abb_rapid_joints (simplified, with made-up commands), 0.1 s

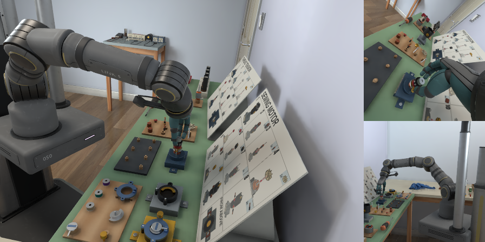R joints 26 51 52 65 -1 76 -87, 534 121 78, 0 0 -100, -17 99 0, 30, tips 12 18 104, 20 61 105, 6 61 105. Torso joints 327. Base. Camera 813 -361 411, -44 78 -45, 84 53 9
MoveAbsJ [26.0,50.8,52.1,65.0,-0.8,76.0,-87.4], v10, fine, tool0;
g_MoveTo 29.7;
Set_thumb [12.4,18.5,104.0];
Set_index [19.7,60.5,105.0];
Set_middle [5.8,60.9,105.0];
Set_torso [326.6];
Set_base [0.0,0.0,0.0];

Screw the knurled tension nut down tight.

MoveAbsJ [25.8,51.0,52.0,64.7,-1.0,76.4,-87.5], v20, fine, tool0;
g_MoveTo 30.3;
Set_thumb [12.0,18.3,104.0];
Set_index [20.0,60.6,104.5];
Set_middle [5.8,61.0,104.9];
Set_base [0.0,0.1,0.0];
